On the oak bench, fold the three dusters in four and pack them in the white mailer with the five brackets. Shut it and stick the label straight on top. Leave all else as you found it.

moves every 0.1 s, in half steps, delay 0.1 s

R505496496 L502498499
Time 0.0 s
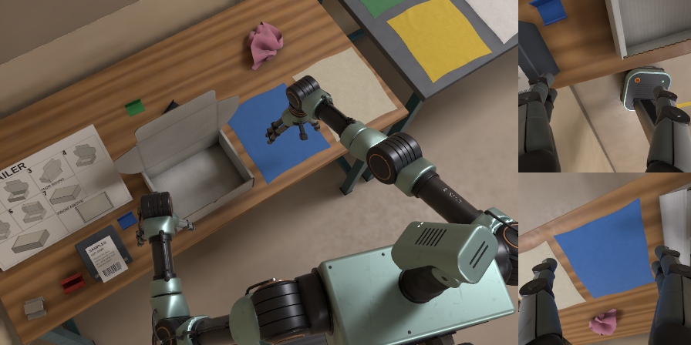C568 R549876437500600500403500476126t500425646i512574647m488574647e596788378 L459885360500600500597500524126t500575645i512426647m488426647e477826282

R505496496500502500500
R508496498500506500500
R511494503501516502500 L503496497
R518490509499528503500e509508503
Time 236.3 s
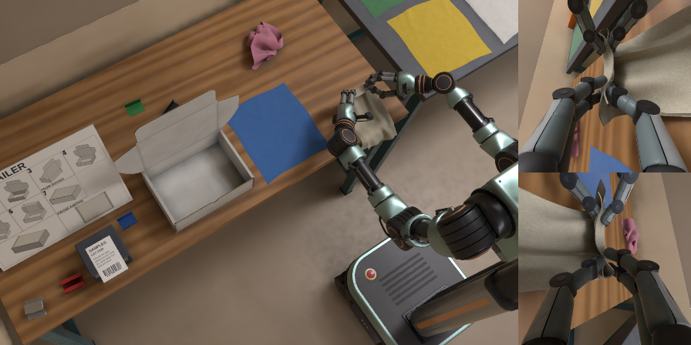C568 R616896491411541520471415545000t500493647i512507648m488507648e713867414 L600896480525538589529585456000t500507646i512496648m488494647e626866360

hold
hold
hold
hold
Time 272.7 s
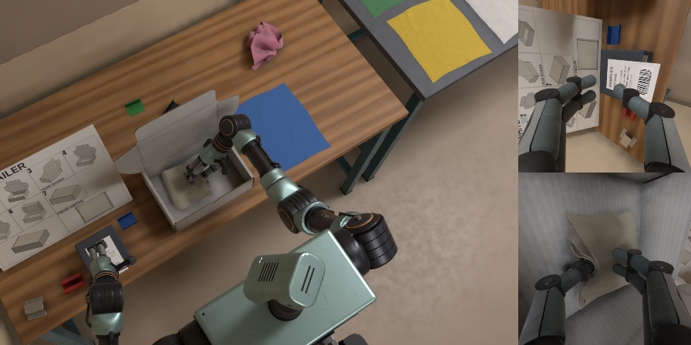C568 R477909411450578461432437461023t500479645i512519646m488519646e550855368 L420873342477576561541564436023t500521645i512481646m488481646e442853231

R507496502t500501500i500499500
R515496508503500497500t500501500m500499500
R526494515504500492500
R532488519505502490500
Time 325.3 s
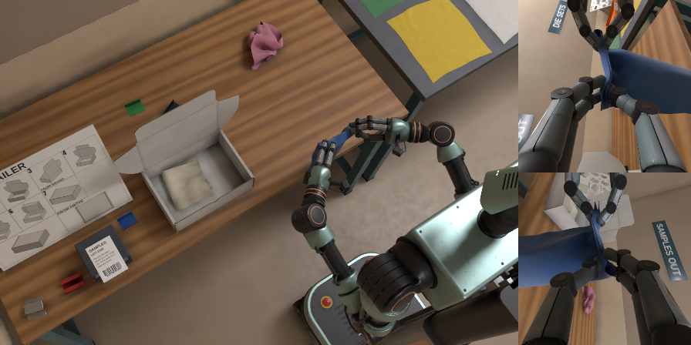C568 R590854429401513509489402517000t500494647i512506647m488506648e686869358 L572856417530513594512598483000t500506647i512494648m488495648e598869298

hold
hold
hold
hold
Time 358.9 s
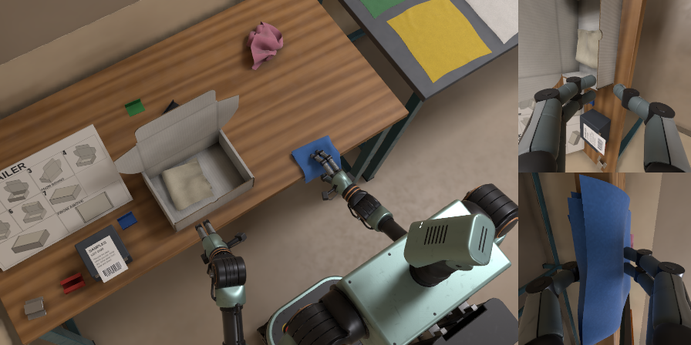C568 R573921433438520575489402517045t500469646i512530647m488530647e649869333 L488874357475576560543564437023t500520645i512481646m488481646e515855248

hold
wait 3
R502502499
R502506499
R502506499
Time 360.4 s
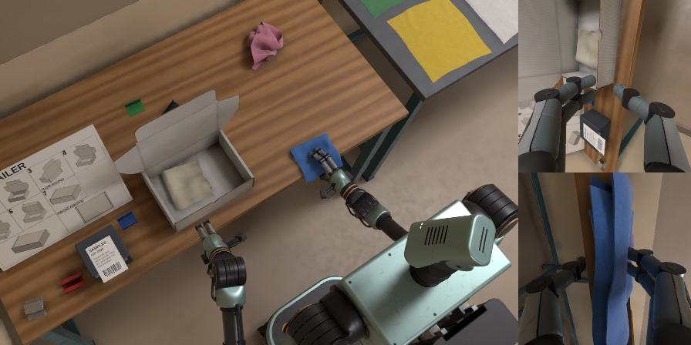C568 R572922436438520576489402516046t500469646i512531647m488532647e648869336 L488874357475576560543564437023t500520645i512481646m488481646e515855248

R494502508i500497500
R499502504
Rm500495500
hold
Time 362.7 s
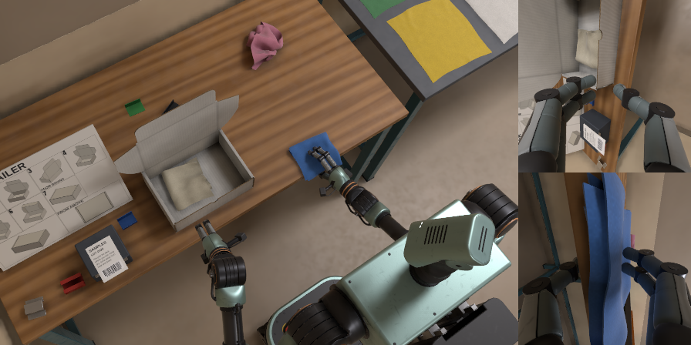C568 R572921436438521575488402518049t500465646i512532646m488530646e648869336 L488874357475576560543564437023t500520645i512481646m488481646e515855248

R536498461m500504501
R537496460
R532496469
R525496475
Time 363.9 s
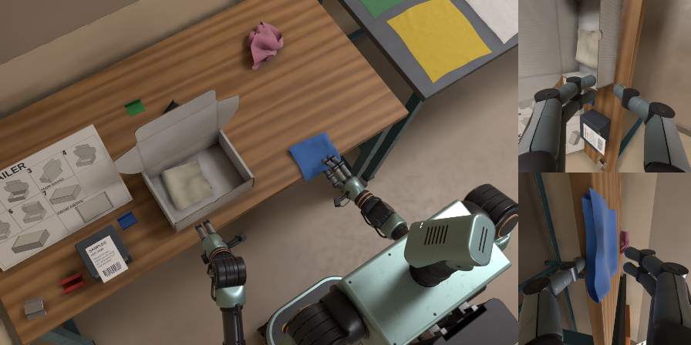C568 R581914425438521575488402518052t500465646i512534647m488533647e657866323 L488874357475576560543564437023t500520645i512481646m488481646e515855248

hold
R502504499
R500512500501500502500
R499512504
R497506509
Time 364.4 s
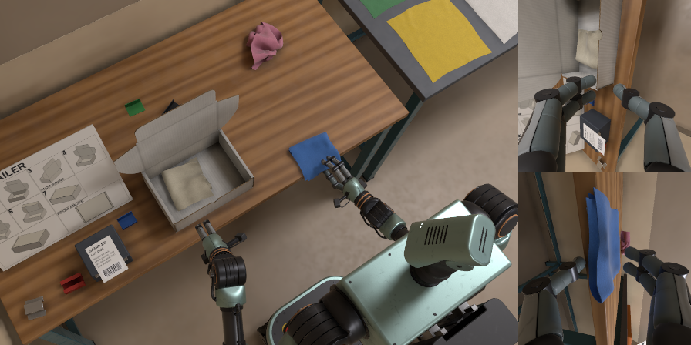C568 R581916425438521575489402518052t500465646i512534647m488533647e657866323 L488874357475576560543564437023t500520645i512481646m488481646e515855248

R497500509
R496496506
R499490503
R500484500
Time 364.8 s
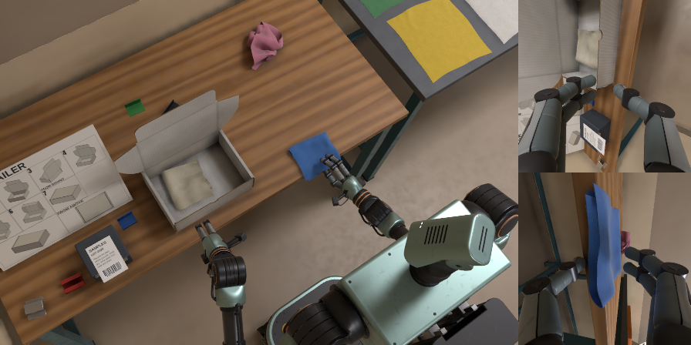C568 R580916427438521575489402517052t500465646i512534647m488533647e656866325 L488874357475576560543564437023t500520645i512481646m488481646e515855248

R502480499
R502480499
R502482499
R502488499
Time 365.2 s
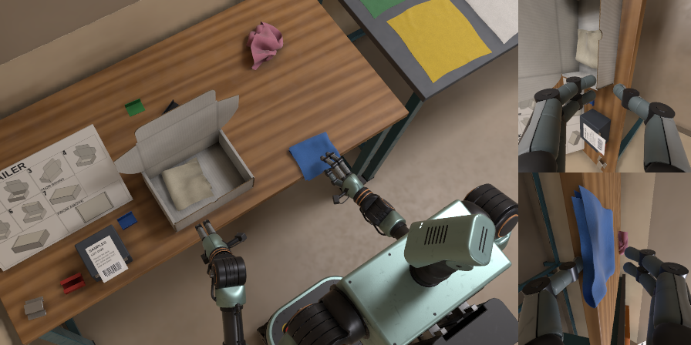C568 R580913427438521575489402518052t500465646i512534647m488533647e657866324 L488874357475576560543564437023t500520645i512481646m488481646e515855248

R502492499
R502496499
hold
hold
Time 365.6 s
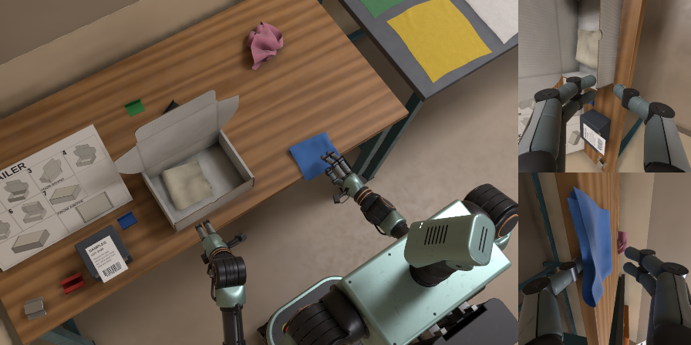C568 R580911427438521575489402518052t500465646i512534647m488533647e657866323 L488874357475576560543564437023t500520645i512481646m488481646e515855248

R501500497t500503500i500497500m500497500
R501502497t500505500i500495500m500495500
R501504497t500505500i500495500m500495500
R502504499502500499500t500505500i500495500m500495500
R502502499t500505500i500495500m500495500
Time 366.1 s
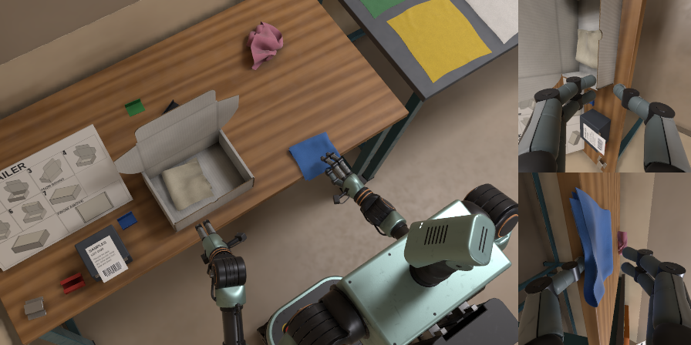C568 R580912427438521575489402517043t500469646i512530647m488529647e657866324 L488874357475576560543564437023t500520645i512481646m488481646e515855248

R502502499t500505500i500495500m500495500
R501502497t500505500i500495500m500495500
R503502497t500505500i500495500m500495500
R504504499t500505500i500495500m500495500
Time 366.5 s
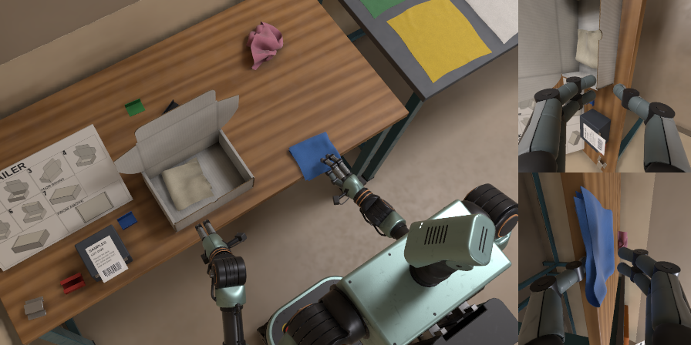C568 R580913427438520575489402517032t500475646i512524647m488523647e657866324 L488874357475576560543564437023t500520645i512481646m488481646e515855248

R504504499t500505500i500495500m500495500
R502502499t500505500i500495500m500495500
R501502497t500505500i500495500m500495500
R501504497t500505500i500495500m500495500
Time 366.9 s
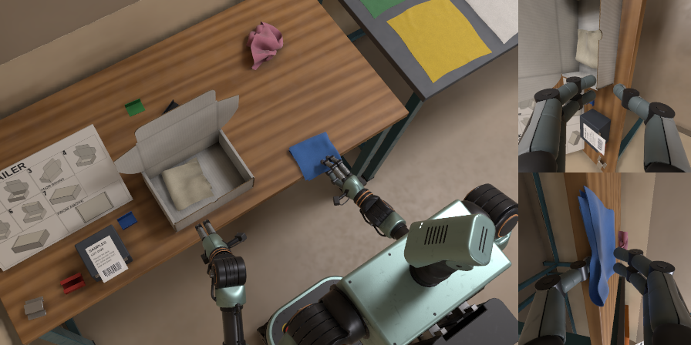C568 R581914427438520575489402517022t500480646i512519647m488518647e657866324 L488874357475576560543564437023t500520645i512481646m488481646e515855248

Rt500505500i500495500m500495500
R502502499t500505500i500495500m500495500
R504502499t500505500i500495500m500495500
R502502499t500506500i500495500m500495500
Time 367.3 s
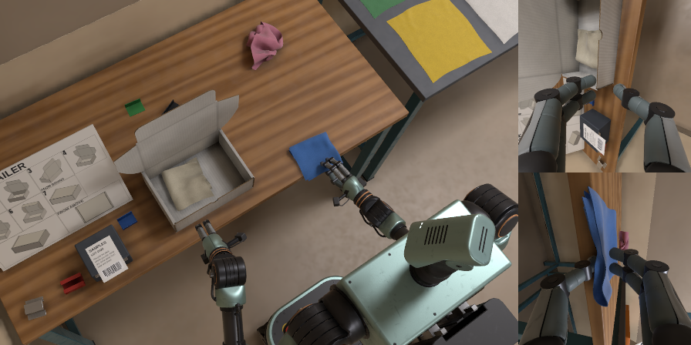C568 R581915426438520575489402517011t500486646i512514647m488513647e657866324 L488874357475576560543564437023t500520645i512481646m488481646e515855248

R501502497t500506500i500495500m500495500
R502502499t500506500i500494500m500494500
Rt500507499i500493499m500494499
Rt500502499i500492499m500492499
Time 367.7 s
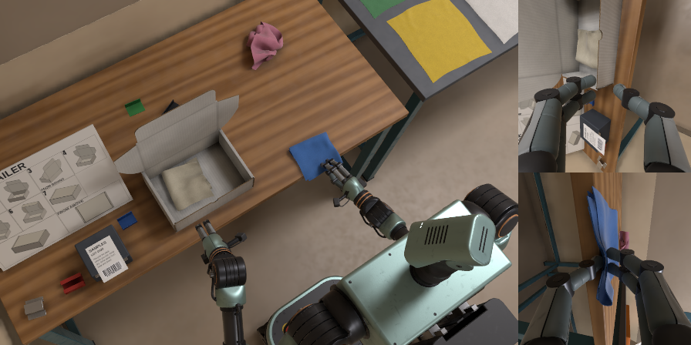C568 R581915426438520575489402517002t500490647i512510648m488509648e657866324 L488874357475576560543564437023t500520645i512481646m488481646e515855248

Rt500507497i500494497m500493497
Rt500516492i500488494m500487494
Rt500524488i500482491m500482491
Rt500526486i500480490m500480490
R500498500
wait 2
R500494500500498500500
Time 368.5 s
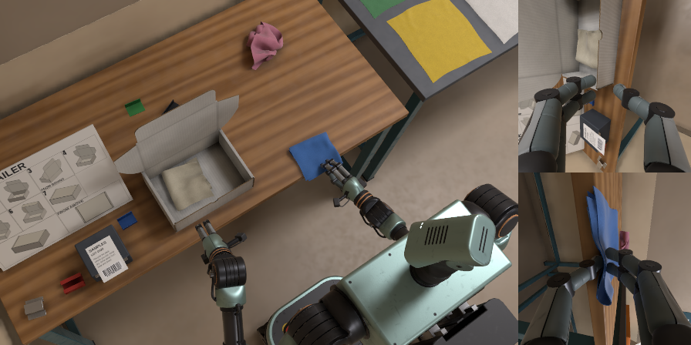C568 R581915426438520575489402517001t500490647i512508648m488508648e657866324 L488874357475576560543564437023t500520645i512481646m488481646e515855248

R500490500497492499500
R502482499497486499500
R502476499497484499500
R502472499497480499500
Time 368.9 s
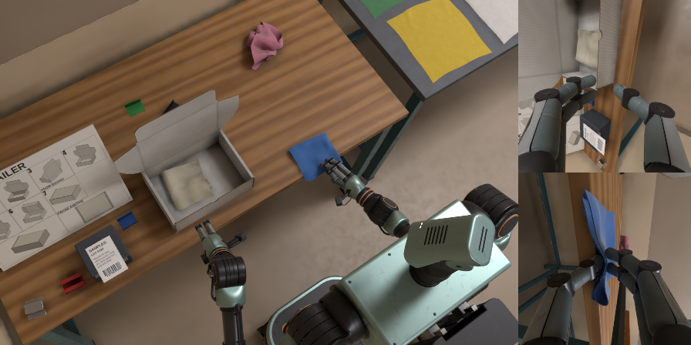C568 R581913426433522571486402517001t500490647i512508647m488508648e659866325 L488874357475576560543564437023t500520645i512481646m488481646e515855248

R499468498497478497500t500524487i500482491m500481491
R499466496497476497500t500518491i500486494m500486493
R497462497494476494500t500515494i500490496m500489495
R493458498492478490500
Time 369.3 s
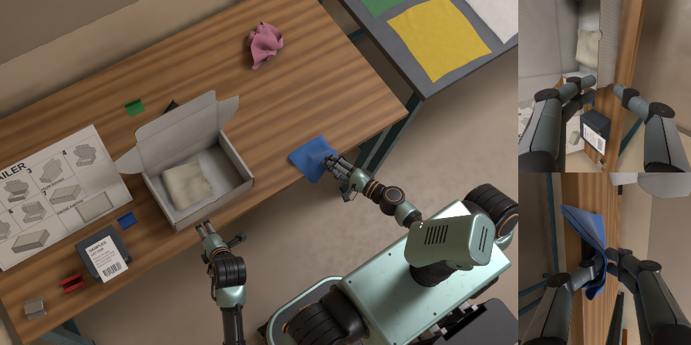C568 R580907425423525559481403517001t500490647i512508647m488508648e666865328 L488874357475576560543564437023t500520645i512481646m488481646e515855248

R492456501492480488500
R486448502489478487500
R482440504489474485500
R478436505488474483500
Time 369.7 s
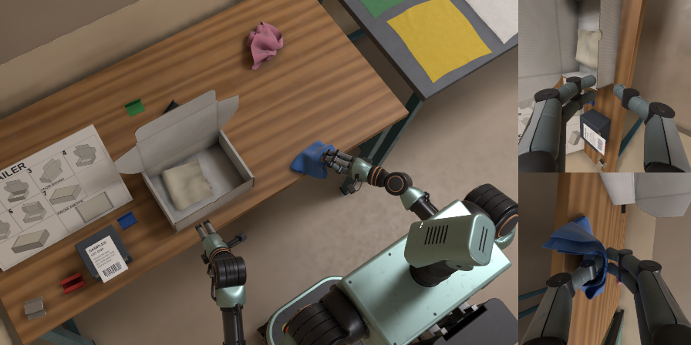C568 R577897425418536544469407519001t500490647i512509648m488509648e672865335 L488874357475576560543564437023t500520645i512481646m488481646e515855248

R477440506488474483500
R474446504491472484500
R473450502493470485500
R471452501496468489500
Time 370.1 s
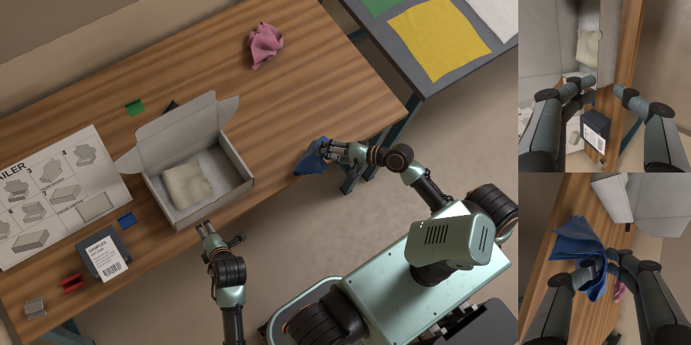C568 R571884426416550522453414518001t500490647i512509648m488508648e670867353 L488874357475576560543564437023t500520645i512481646m488481646e515855248

R471456501499466490500
R468458500501466491500
R465460501501466491500
R461462498499466492500
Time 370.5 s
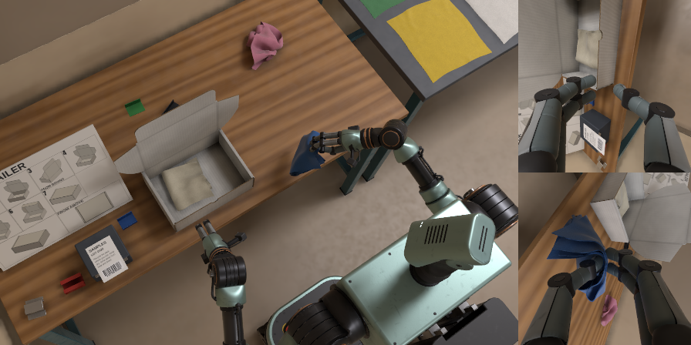C568 R564876426417556501444417505001t500490647i512509648m488508648e660867366 L488874357475576560543564437023t500520645i512481646m488481646e515855248

R460464499499466492500
R458464499499466492500
R453464499501466489500
R453470499501466489500
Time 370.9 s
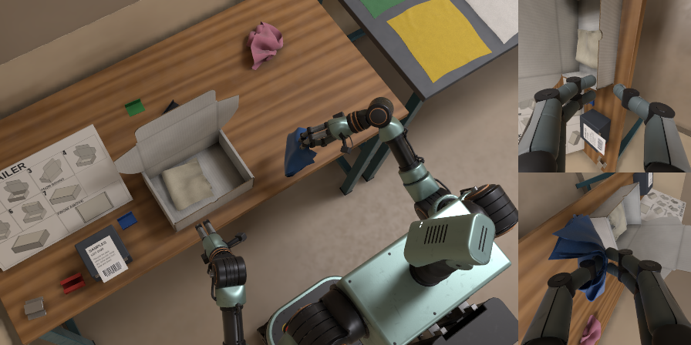C568 R555869425423561481439421491001t500490647i512508648m488508648e642865377 L488874357475576560543564437023t500520645i512481646m488481646e515854247

R451472497501468491500
R453476497499470492500
R459480497499472492500
R470486497500480494500
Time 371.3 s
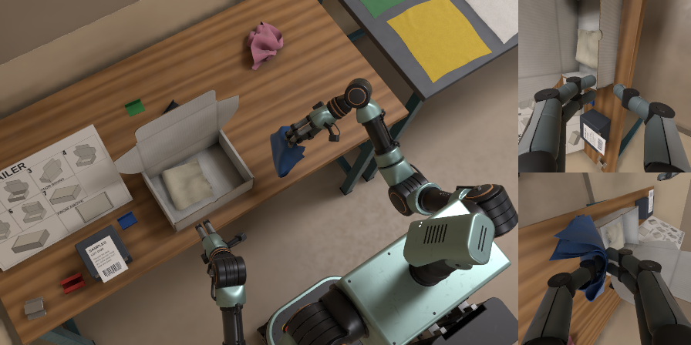C568 R545864425433566465438425477001t500490647i512508648m488508648e625858385 L488874357475576560543564437023t500520645i512481646m488481646e515854247

R480490498501488497500
R493496498
R499496498500498500500
hold
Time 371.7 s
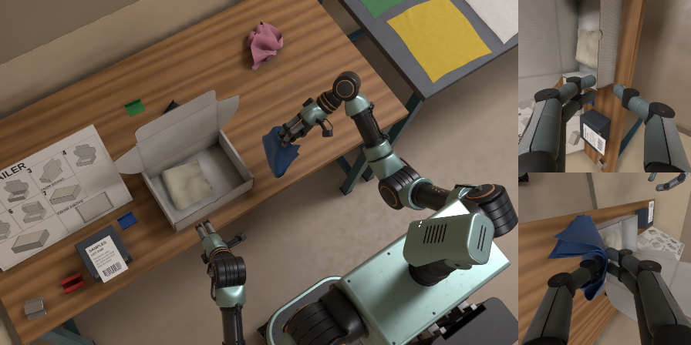C568 R542863424436567461438426473001t500491647i512508648m488508648e620856386 L488874357475576560543564437023t500520645i512481646m488481646e515854247

hold
hold
hold
R504498499
R504500501
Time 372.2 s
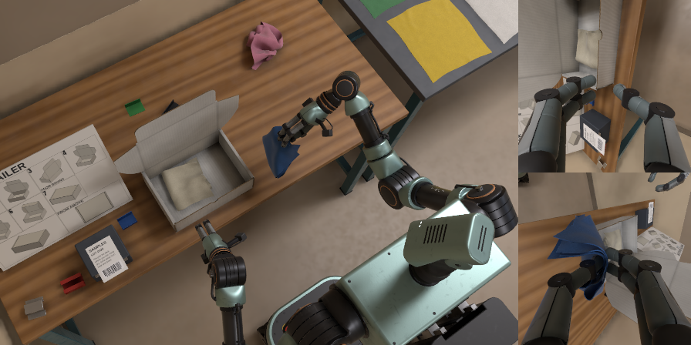C568 R542863424436567461438426473001t500491647i512508648m488508648e620856386 L488874357475576560543564437023t500520645i512481646m488481646e515854247

hold
hold
hold
hold
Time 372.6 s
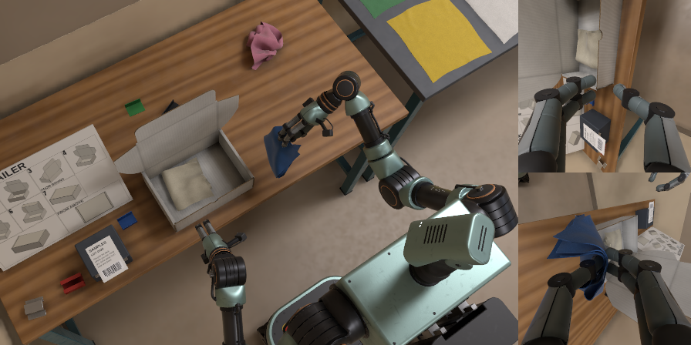C568 R542864425436567461438426473001t500491647i512508648m488508648e620856387 L488874357475576560543564437023t500520645i512481646m488481646e515854247

hold
hold
hold
hold
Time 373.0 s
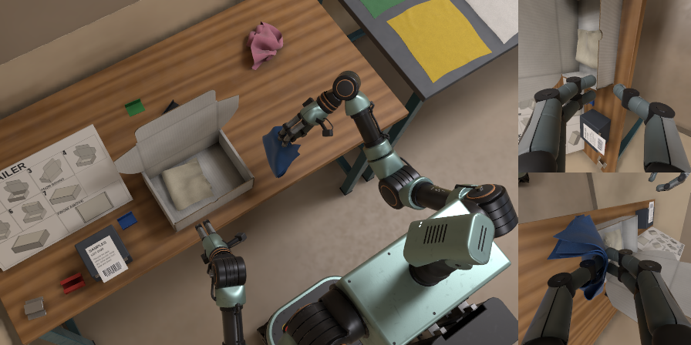C568 R542863425436567461438426473001t500491647i512508648m488508648e620856387 L488874357475576560543564437023t500520645i512481646m488481646e515854247

hold
hold
hold
hold
B502506500
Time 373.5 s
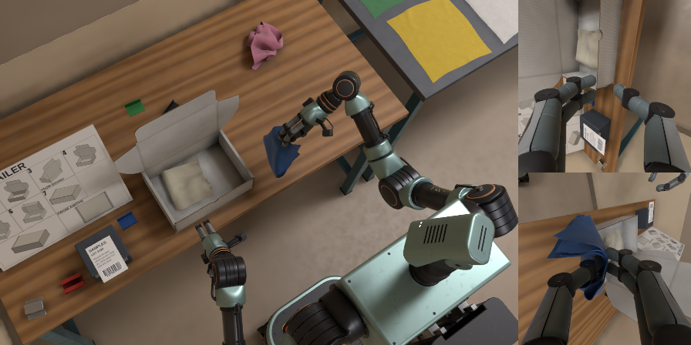C568 R542863425436567461438426473001t500491647i512508648m488508648e620856387 L488874357475576560543564437023t500520645i512481646m488481646e515854247

B505516500
B509529499
B513539499
B516549500
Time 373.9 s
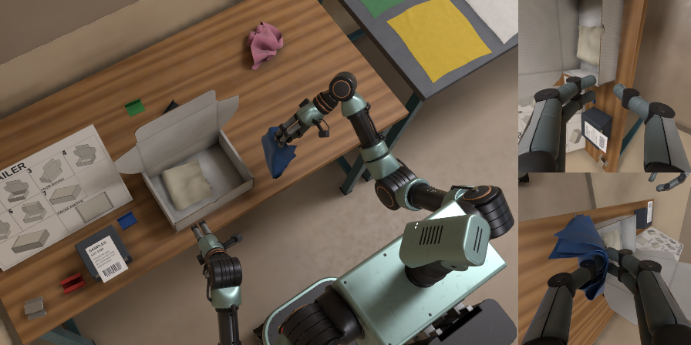C568 R538863423436566461439425474001t500491647i512508648m488508648e615856385 L484873356475576560543564437023t500520645i512481646m488481646e509855246

B518556500
B519561499
B521564499
B520563499
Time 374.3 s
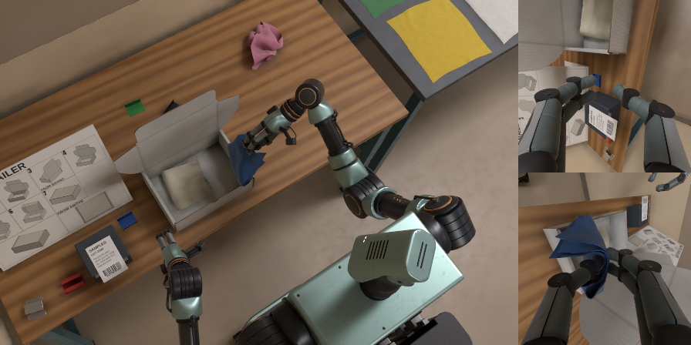C568 R514863417436567461438426474001t500491647i512508648m488508648e592856378 L460873349475576560543564437023t500520645i512481646m488481646e486854239

B520563499
B518558499
B517551499
B514542500
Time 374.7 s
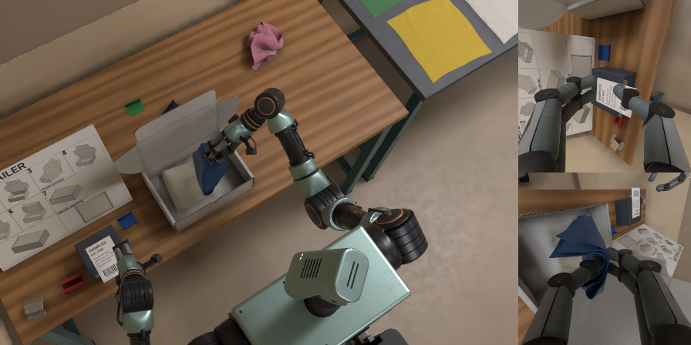C568 R484864408436567462438426474001t500491647i512508648m488508648e561856369 L430874341476576560543564437023t500520645i512481646m488481646e454854231

B511533500
B506521500
B503510499
R508496499
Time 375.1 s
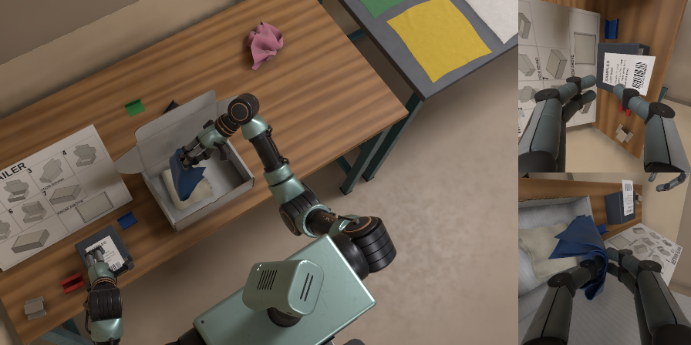C568 R473864405436567462438426474001t500491647i512508648m488508648e551856367 L418874338476576560543564436023t500520645i512481646m488481646e445855228

hold
hold
hold
hold
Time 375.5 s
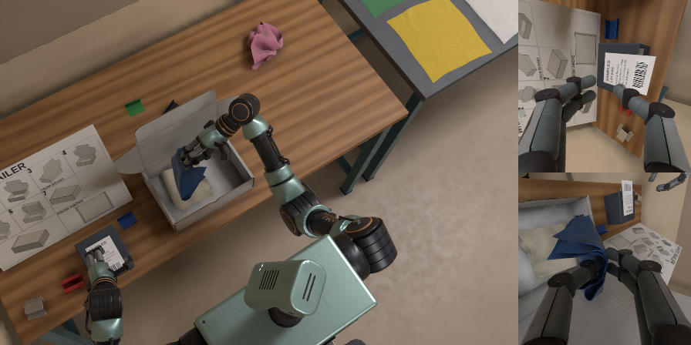C568 R474863406436567462438426474001t500491647i512508648m488508648e551856367 L419873338476576560543564436023t500520645i512481646m488481646e444854228

hold
hold
hold
hold
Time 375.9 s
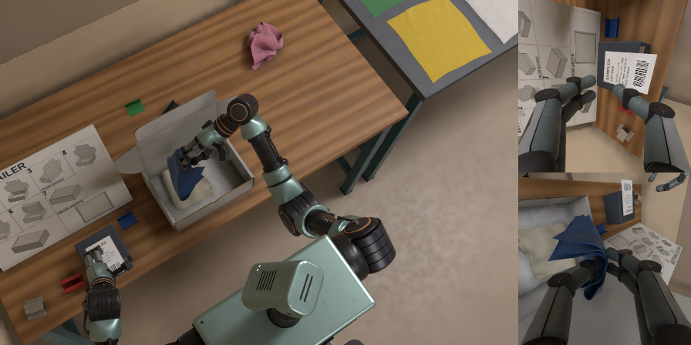C568 R473863405436567462438426474001t500491647i512508648m488508648e551856367 L418874338476576560543564436023t500520645i512481646m488481646e444854228

hold
hold
R499502496499498503500
R494510496498496507500
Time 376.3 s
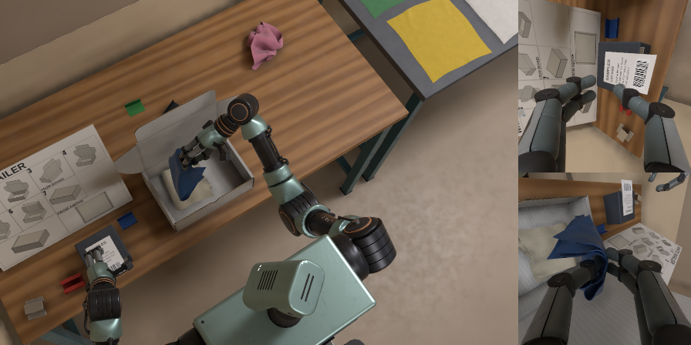C568 R473863405436567462438426474001t500491647i512508648m488508648e551856367 L418874338476576560543564436023t500520645i512481646m488481646e444854228

R489522493494494513500
R482532491491492518500
R479542488489490523500
R479548486489488525500
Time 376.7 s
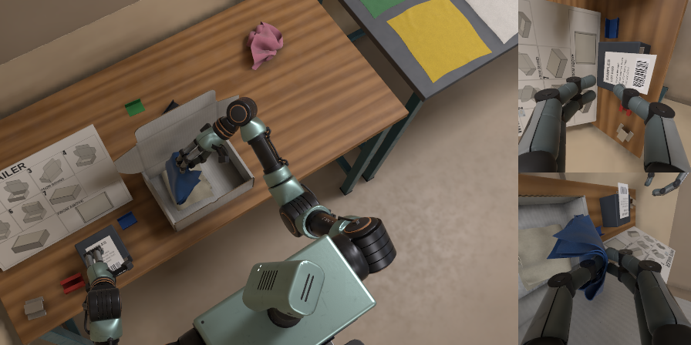C568 R469869404432558455447419475001t500491647i512508648m488508648e552856366 L418874338476576560543564436023t500520645i512481646m488481646e444854228

R483550487490492522500
R483552487489494518500
R487550487490496516500
R491540490494496513500
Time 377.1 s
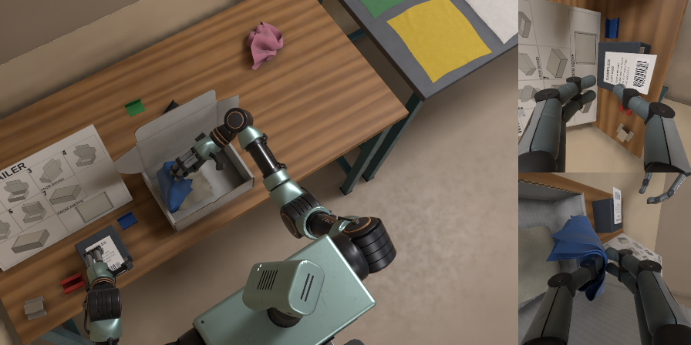C568 R466878401428545447461411478001t500491647i512508648m488508648e552857366 L418874338476576560543564436023t500520645i512481646m488481646e444854228

R494530494497498509500
R497516497497500505500
R501508497499500503500
hold
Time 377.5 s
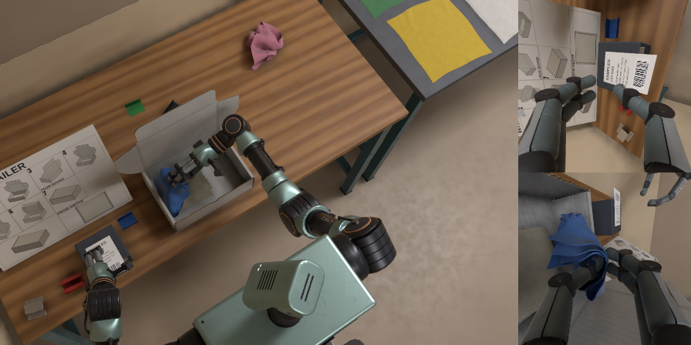C568 R464885400426537444467407481001t500491647i512509648m488509648e551856366 L418874338476576560543564436023t500520645i512481646m488481646e444854228

R502498499
hold
hold
R506500498
R508504499
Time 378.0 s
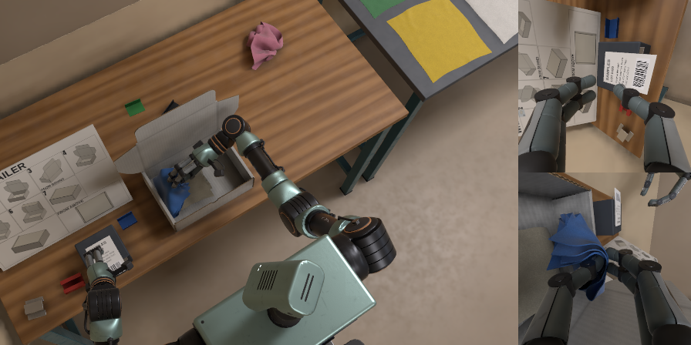C568 R464885400426537444468407481001t500491647i512509648m488509648e551856366 L418874338476576560543564436023t500520645i512481646m488481646e444854228

R515510499501500497500
R521512499
R525516500503500497500
R530518501503500497500
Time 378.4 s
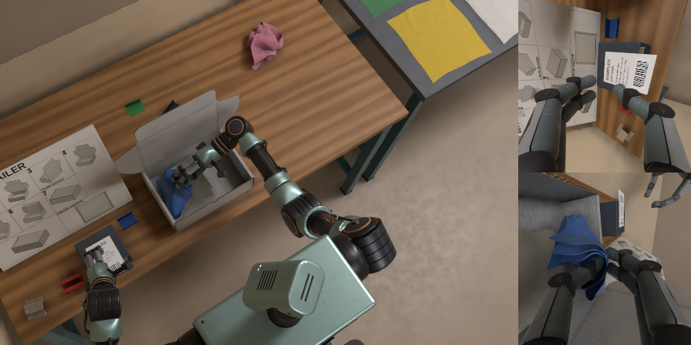C568 R467888400426539444466408481001t500491647i512508648m488509648e552857366 L418874338476576560543564436023t500520645i512481646m488481646e444854228

R530518503504500494500
R530518503504500492500
R528516501504500492500
R524512503504500494500
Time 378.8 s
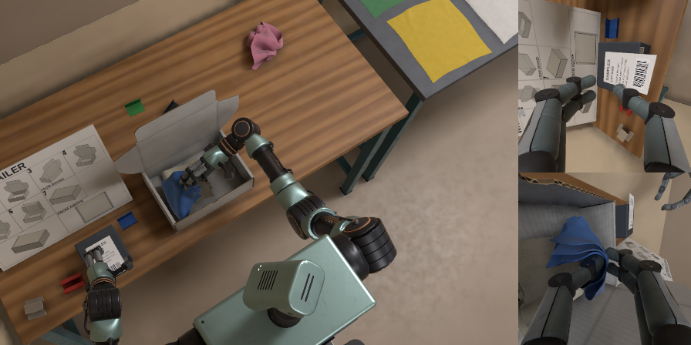C568 R472892400428544446462410478001t500491647i512508648m488509648e556858365 L418874338476576560543564436023t500520645i512481646m488481646e444854228

R518508503503500495500
R513506500
hold
hold
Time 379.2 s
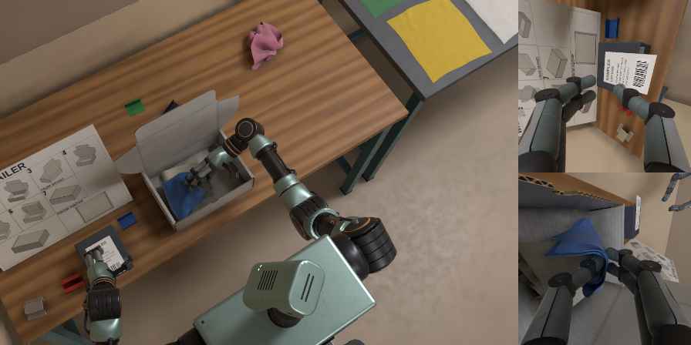C568 R476894401430546446459412477001t500491647i512508648m488509648e558859365 L418874338476576560543564436023t500520645i512481646m488481646e444854228

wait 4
R501496497
hold
hold
hold
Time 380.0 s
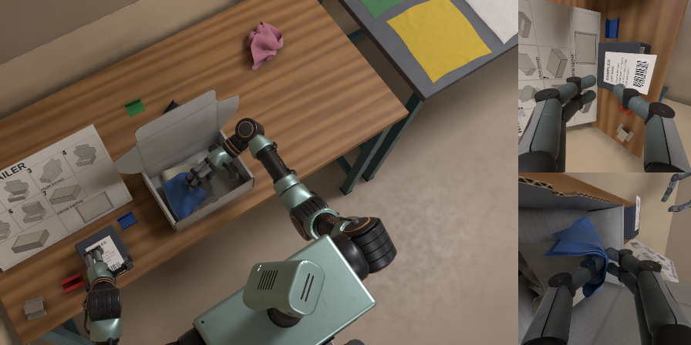C568 R475894401430546446460412477001t500491647i512508648m488509648e558859365 L418874338476576560543564436023t500520645i512481646m488481646e444854228

hold
R504500499502500499500
R505504496503500497500
R511508494504500494500
R513512494506500492500
R514516498506500487500
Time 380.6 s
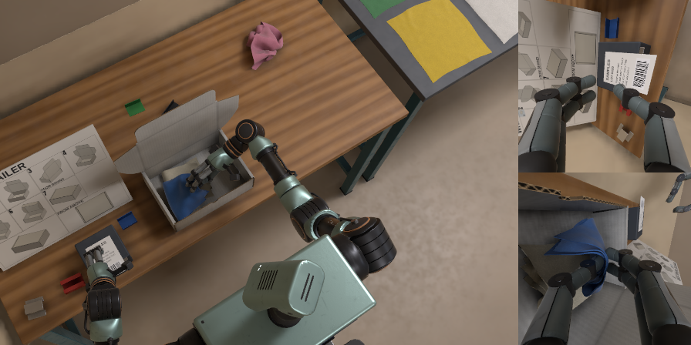C568 R477896400431550447457413475001t500491647i512508648m488508648e559860364 L418874338476576560543564436023t500520645i512481646m488481646e444854228

R510516499508500487500
R506512504509500489500
R501512510507500489500
R495510518505500490500
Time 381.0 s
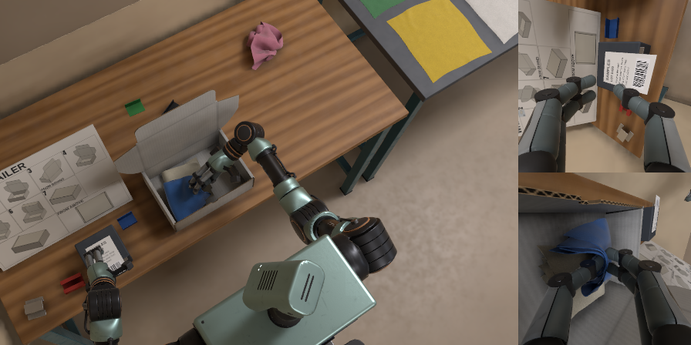C568 R478899401436558451450419470001t500491647i512508648m488508648e559860362 L418874338476576560543564436023t500520645i512481646m488481646e444854228

R492510521505500490500
R490506522507500489500
R492506520507500489500
R492506520508500491500
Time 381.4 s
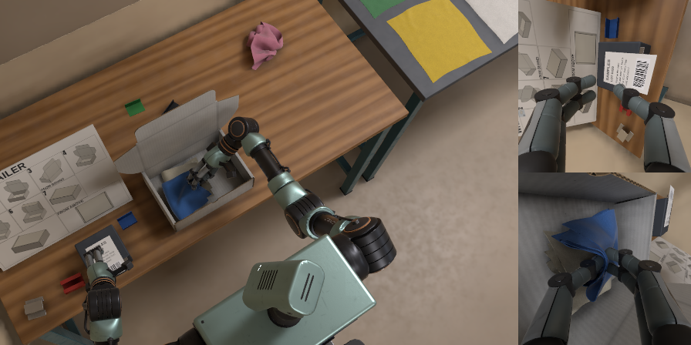C568 R476902405440565453444424467001t500491647i512508648m488508648e555858366 L418874338476576560543564436023t500520645i512481646m488481646e444854228

R494506519508500491500
R494508519506500492500
R492510520506500492500
R493510517504500492500
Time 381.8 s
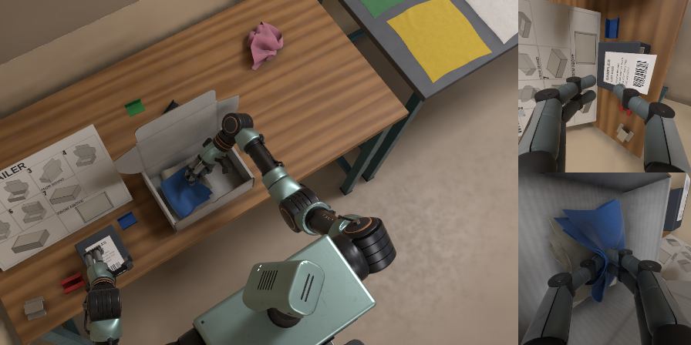C568 R474904410445571456439430463000t500491647i512508648m488508648e550853370 L418874338476576560543564436023t500520645i512481646m488481646e444854228

R494506513504500492500
R496504508
R499502504503500497500
hold
